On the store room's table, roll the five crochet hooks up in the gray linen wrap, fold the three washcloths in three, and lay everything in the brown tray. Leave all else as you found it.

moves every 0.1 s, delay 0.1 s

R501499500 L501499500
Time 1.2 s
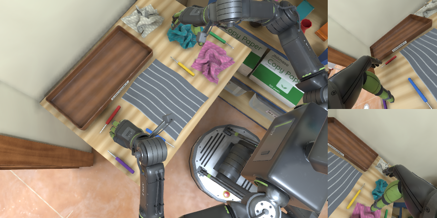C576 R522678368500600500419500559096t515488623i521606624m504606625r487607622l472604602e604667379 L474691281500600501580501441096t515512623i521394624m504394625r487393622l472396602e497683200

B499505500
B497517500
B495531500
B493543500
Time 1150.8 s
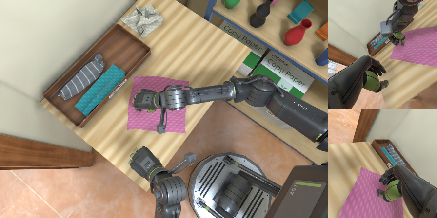C576 R484715308497600501403497526021t515529624i521565625m504565625r487566621l472568609e584677315 L489698261496600504572505431022t515472625i521435626m504435625r487434622l472432609e501692177

R531495525499498498500 L526507520498494498500
R531496524499498498500t500497500i500503500m500503500r500503500l500503500e527498519 L526508520498494498500t500503500i500497500m500497500r500497500l500497500
R531498523e527497518 L526508520499495498500m500498500
R531498522500498498500t500497500i500503500m500503500r500503500l500502500 L525507520499495498500t500503500i500498500m500497500r500498500l500497500
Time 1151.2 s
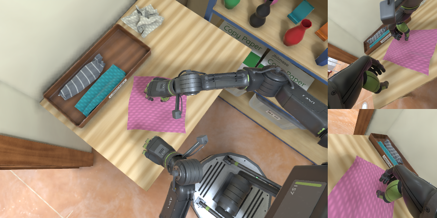C576 R496713319500600500403500523027t515526624i521568625m504568625r487569621l472571609e595677324 L500702270500600500578501437029t515475625i521431626m504431625r487430622l472429609e505694190

R530500520499498498500 L523507519499495499500m500498500e510500526
R529500519499498498500t500497500i500502500m500502500r500502500l500502500 L522507519499496499500t500503500i500498500m500498500r500498500l500498500e506495523
R529501517500499498500 L521507518499496498500e503491520
R528502515500499498500t501498500i500502500m500502500r500502500l500502500 L520508517499497498500i500498500m500498500r500498500l500498500e502489519
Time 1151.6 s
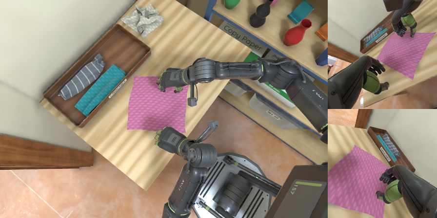C576 R509713328502600499402502520033t514523624i521571625m504571625r487572621l472573609e607677330 L510705278502600499582498443034t515477625i521429626m504428625r487428622l472426610e509694201

R526502514500499498500i500501500 L518507516499497499500m500499500e502488517
R524503513500498498500t500498500i500501500l500502500 L517506515499497499500t501501500m500499500e502488516
R522503511499499498500 L515505513r500499500e501488514
R520503509499499498500i500501500m500501500r500501500 L513505512500499499500i500499500m500499500l500499500e501489513
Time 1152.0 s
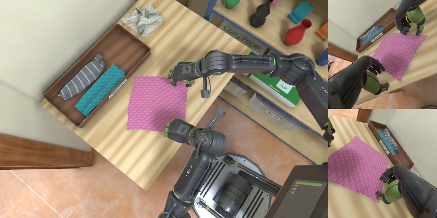C576 R521715335504600500402504518036t515521624i521573625m504573625r487574621l472575609e618676334 L518709286504600497585495447037t515479625i521427626m504427625r487426622l472425610e510689208

R517502507t500499500 L511504510500499498500t500501500e501491511
R513502506500499499500 L509503508500499499500e502493509
R508501503 L505502504
hold
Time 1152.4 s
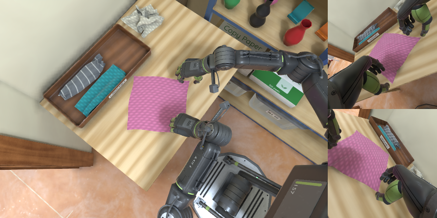C576 R528716339506600499402507517039t515520624i521574625m504574625r487574621l473576609e624676335 L523711291506600496586493449039t515480625i521426626m504426625r487426622l472424610e510685213

hold
hold
hold
hold
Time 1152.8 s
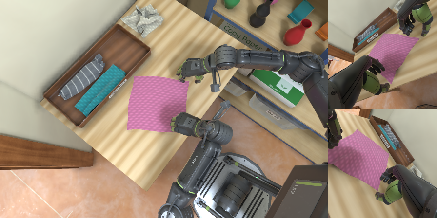C576 R529716339507600499402507517039t515520624i521574625m504574625r487574621l473576609e625676335 L524711291505600496586493449039t515480625i521426626m504426625r487426622l472424610e510685213

R500498498 L500499498
R499498497 L499499498
hold
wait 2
R499502498500499500500 L500503499500499500500e499498500
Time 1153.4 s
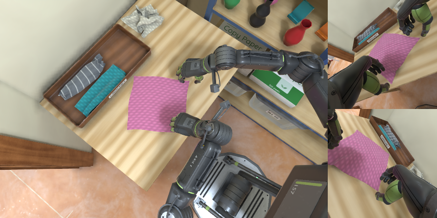C576 R528716338507600499402507517039t515520624i521574625m504574625r487574621l473576609e624676335 L523711291505600496586493449039t515480625i521426626m504426625r487426622l472424610e510685213

R498505496500497500500 L499507500500498500500e498497499
R497508495500495500500 L498511501e496495499
R497509495501494500500 L498514501500498500500e495493499
R498511496501495500500 L498516500e496494498
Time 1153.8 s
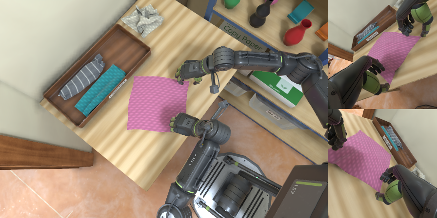C576 R527720337507600499401507510039t515520624i521574625m504574625r487574621l473576609e623678335 L523716292506600496587493451039t515480625i521426626m504426625r487426622l472424610e509683213

R498511496500496500500 L498516500e499500497
R499512497 L499516499501499500500e501505497
R500511498 L500516499
R500509499 L501512499
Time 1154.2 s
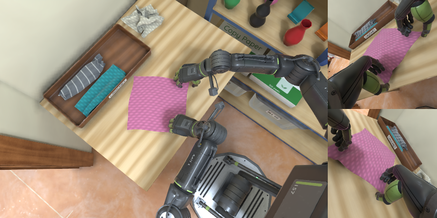C576 R527725337507600499400507507039t515520624i521574625m504574625r487574621l473576609e623679334 L522723292506600497588493452039t515480625i521426626m504426625r487426622l472424610e509683212

R501507499 L501509499
L501505498
R500500499 L500501498
hold
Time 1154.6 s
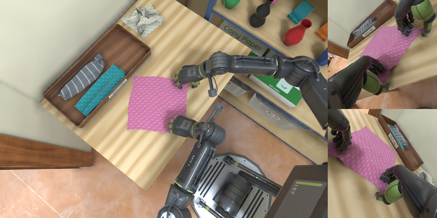C576 R527727337507600499400507507039t515520624i521574625m504574625r487574621l473576609e623680333 L522726292505600497588494452039t515480625i521426626m504426625r487426622l472424610e509685211

Li499500500
R500499498
R501499495500501500500 L498500495499501499500
R502499491500502500500 L497500491499503499500
R503499489500503500500 L496500489500503500500
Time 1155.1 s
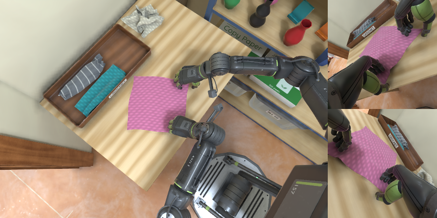C576 R527727335507600499401507508039t515520624i521573625m504574625r487574621l473576609e623681333 L521726291506600496587493450039t515480625i521426625m504426625r487426622l472424610e508685210

R503499489500503500500 L495500488500503500500
R503499488500503500500 L496500488500503500500
R503499488500503500500 L496500489500503500500
R504499488500503500500 L496500489500503499500
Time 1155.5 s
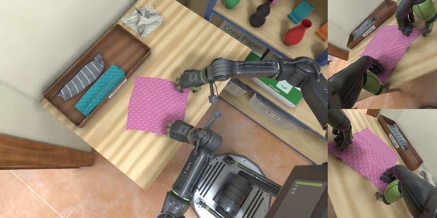C576 R528727331506600499401506512039t515520624i521574625m504574625r487574621l473576609e624681333 L520726287505600497585494447039t515480625i521426625m504426625r487426622l472424610e506686206

R504499487500503500500 L495500488499504499500
R504499486500504499500 L495500487499504500500i501500500
R504499485500504499500 L495500487500504500500
R504499484500504500500 L495500487500504500500
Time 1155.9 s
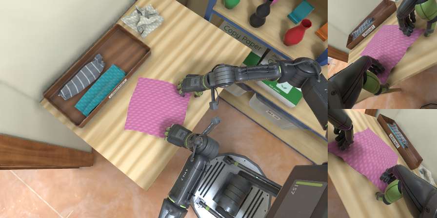C576 R530727326507600499402507518039t515520624i521574625m504574625r487574621l473576609e626682333 L518726283505600496581493442039t515480625i521427625m504426625r487426622l472424610e504686201

R505499484500504500500 L495500486500504500500i500499500
R505499484500504500500 L496500487500504500500
R505499484500504500500 L496500487499504499500e493496486
R506499483500504500500 L496500487499505499500
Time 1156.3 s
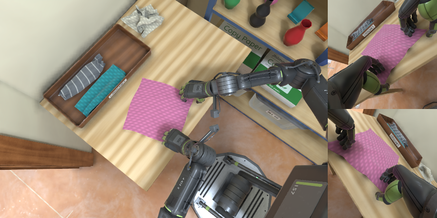C576 R531727320506600498403507524039t515520624i521574625m504574625r487574621l473576609e626683332 L516726278505600496578494438039t515480625i522426625m504426625r487426622l472424610e501686194

R506499483500504500500 L496500487500505500500i499500500
R506499483500504499500 L496500487500504500500
R506499483500504499500 L497500487500504500500
R506499484500504500500 L497500488499504500500
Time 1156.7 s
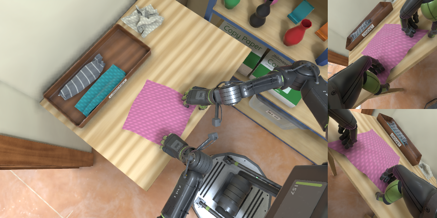C576 R534727313507600498405507530039t515520624i521574625m504574625r487574621l473576609e627685332 L514726273505600496573494432039t515480625i521426625m504426625r487426622l472424610e499684188

R506499485500504500500 L498500488499504500500
R506499486500503500500 L498500489500504499500m501500500
R505499486500503500500 L498500490500504499500
R505499486500503500500e497501499 L499500491500503500500
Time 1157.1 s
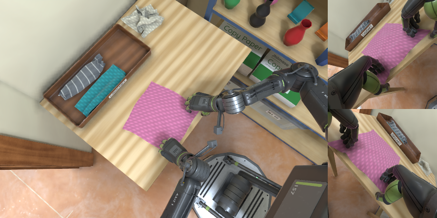C576 R537727306506600497407507535039t515520624i521574625m504574625r487574621l473576609e626688331 L513726268505600495569493428039t515480625i521426625m505426625r487426622l472424610e497684181

R505499487500503500500 L499500491500503500500
R506499488500503500500 L499500491500503500500
R506499488500503500500 L500500492499503500500m499500500
R505499488500503500500 L500500492499503500500
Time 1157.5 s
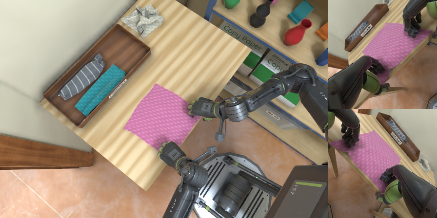C576 R539727301506600497408507540039t515520624i521574625m504574625r487574621l473576609e625689330 L512726265504600495565493424039t515480625i521426625m505426625r487426622l472424610e497683177

R505500490500502500500 L500500493500503500500i500501500
R503500493500501499500
L500500498
hold
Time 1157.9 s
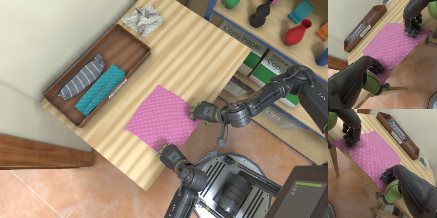C576 R540727298506600497409507542039t515520624i521574625m504574625r487574621l473576609e624690329 L512726263504600495563494423039t515480625i521426625m504426625r487426622l472424610e497683175

R501499500
R501500500500500501500
R502501499502500505500 L501502498504499503500
R502502499505500509500 L502503498508499507500i501500501
R503503498506499511500 L502504497510499509500i501499501
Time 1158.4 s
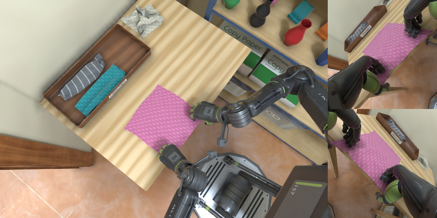C576 R540727298503600498409504542039t515520624i521573625m504574625r487574621l473576609e626690329 L512727263502600497564496423039t515480625i521427625m504426625r487426622l472424610e497683174

R503504499505499512500 L502504497510499509500
R502504499505499512500 L502505498510499508500i500498500e504508489
R502503499505500512500t500501500i500499500r500496500l500496500 L502505499510500508500
R502504499505500512500r500499500l500499500 L502505499510500508500i500497500
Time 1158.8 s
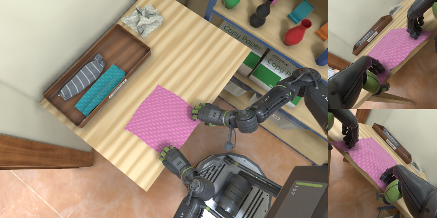C576 R540729298484598507410483540038t515520624i521573625m504573625r487574621l473576609e635694328 L512728263488598514564519425039t515480625i521427626m504426625r487426622l472424610e499688167

R502504499505500512500r500497500l500497500 L501505498510500508500i500498500
R502504499506500512500t500505499i500497499m500499500r500496500l500496500 L501505499510500509500i500499500
R501504499506500512500t500502500i500499500r501500500l500500499e515506494 L501505499510500509500t500499500i500501500r500503500l500503500
R501503499505500511500t500503500i500498500r500497500l500497500 L501504499509500508500t500494499i500504499m500500501r500506500l500506500
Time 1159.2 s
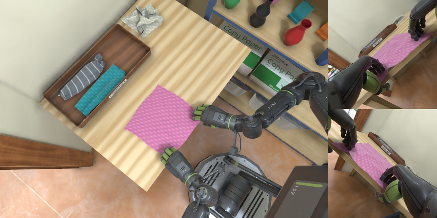C576 R540730298467593515415464538035t515523624i521572625m504573625r487570621l473572609e642697325 L512729263476593528560537429039t515480625i521425626m504427625r487426622l472424610e502693163

R501503499504500510500t500500501m500498501r500501500l500501500 L501503499509500507500t500498500i500503500m500501501r500501500l500502500
R502502499504500510500t500503500m500499500r500497500l500497500 L501502499509500507500t500495499m500501500r500503500l500503500
R502501499505500510500t500501500i500498500m500497500r501500500l500501500 L501502499508500506500t499500500i500502500m500503500r500499500l500499500
R502501499505500509500t500504500i500498500m500499500r500496500l500497500 L501501499507500506500t500496500m500501500r500504500l500503500
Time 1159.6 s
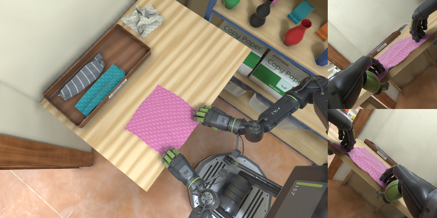C576 R540731298455587520421450535032t515524624i521571625m504572625r487570621l473571609e646699323 L512730263467586539556551434035t515477624i521428625m504427625r487429622l472428610e505696160

R502500499504500509500t500502500i500497500m500496500r500499500l500499500 L501500499507500506500t500500501i500503500m500504500r500501500l500500499
R502500499504500509500t500503500i500498500m500499500r500497500l500496500 L501500498507500506500t500497500m500501500r500504500l500504500
R503500499504500509500i500496500m500496500l500498500 L501500498507500505500t500499500i500503500m500504500r500501500l500501500e504504497
R503501498503500508500t500503500i500499500m501500500r500496500l500497500 L502500498506500505500t500495499m500501500r500504500l500504500
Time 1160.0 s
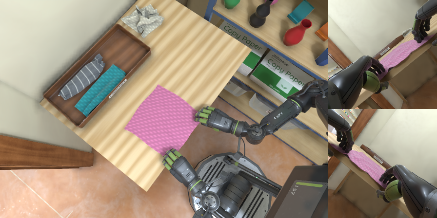C576 R541731298443578525428438532026t515527624i521568625m504569625r488567621l473569609e650702320 L512731263460579547551562440030t515475625i521430625m504430625r487432622l472429609e508699157

R503501498503500508500t500507498i500497499m500498499l500497500 L502500498506500505500t500498500i500504500m500504500r500501500l500502500
R503500498503500508500t499500500i500499500m500499500r500496500l500496500 L502500498505500504500t500497500i500502500m500501500r500503500l500504500
R504500498503500507500t500503499i500497500m500498500 L502500498505500504500t500498500i500504500m500504500l500502500
R504500498503500506500t500500501m500497501 L502500498504500504500i500502500m500501500r500504500l500504500
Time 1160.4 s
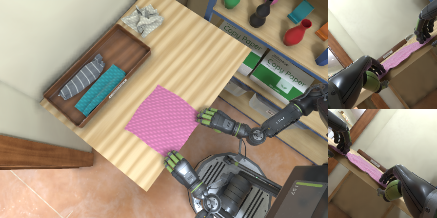C576 R541731298435570529436428529019t515532623i521565625m504567625r488563621l473565609e654704317 L513731262455572553546570445023t515471624i521434625m504433625r487435622l472433609e509701156

R503500498503500506500t500502501i500496500m500496500 L502500498503500503500t500493498i500504499m500502499
Rm500495500 L502500499502500502500t500499500i500502500m500501500r500504500l501503500
R501500499t500503499m500499499r500497500l500497500 L501499499t500495499i500504499m500502500
Rt500501500i501500500m500501500r500499500l500499500 Lt500502501i500501500m500500501r500501500
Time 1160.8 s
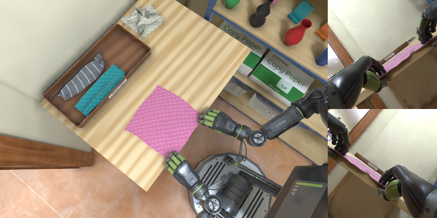C576 R542731297429563531442423526015t515532624i521562625m504563625r488561621l473563609e655705315 L513731262452567557543574449016t515467623i521436625m504435625r487439622l472437609e511702155

Ri500499500m500499500r500501500l500501500 Lt500495499i499504499m500501500r500501500l500501500
Lt500501500i500501500r500501500l500502500
Rt500499500 Lt500503501m500501500r500497500l500497500
R500500500 L500500500m500501500r500496500l500496500
Ri500498500m500498500 L499501501
hold
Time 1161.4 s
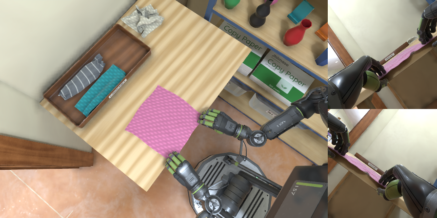C576 R543731297429563531442423526015t515532624i521562626m504562625r488562622l473564609e656705315 L513731262452567557543575449017t515469624i521437625m504436625r487437622l473435609e511702155

R500501500 Li499500500
hold
R500501500500500500500i500498499m500498499
Li500501500m500501500
R500500500500500499500t500498500i500500499m500500499r500502500l500502500 L500499500t500502500i500499500m500499500r500499500l500498500
R499497500499500498500i500501499 L500496500499500499500
